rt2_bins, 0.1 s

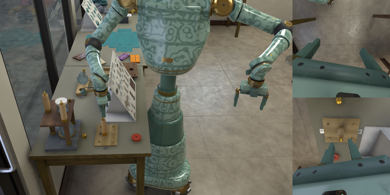R 393 -289 163, -1 0 -100, -87 -49 0, 37. L 330 421 292, 0 0 -100, 0 100 0, 110. Base. Camera 1439 136 1051, -80 -15 -58, -20 98 3

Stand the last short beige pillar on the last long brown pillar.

0 128 128 116 128 128 128 169 128 128 128 128 128 128 0 128 128 128
